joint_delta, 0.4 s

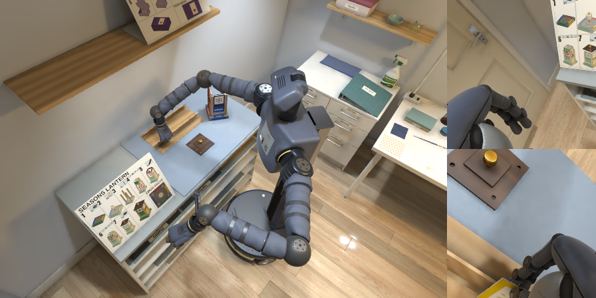R joints 88 40 -119 60 114 -67 -115, 595 -366 93, 29 -37 -88, -55 69 -47, 0, tips 15 40 123, 24 50 125, 6 51 125, -10 42 56, -22 42 51. L joints 106 70 -102 108 71 -64 45, 561 349 316, 0 0 -100, -100 -5 0, 25, tips 15 -27 125, 24 -66 126, 6 -67 125, -10 -40 66, -22 -39 60. Torso joints 787. Base. Camera 520 760 1415, -15 -59 -79, -98 20 4

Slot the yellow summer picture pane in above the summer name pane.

R565521486553506468528500t507537478i493479489m498481488r500500500l501499501 L499500499500499501500499i500500500m500500500r500500500l500500500 T501 B500500500
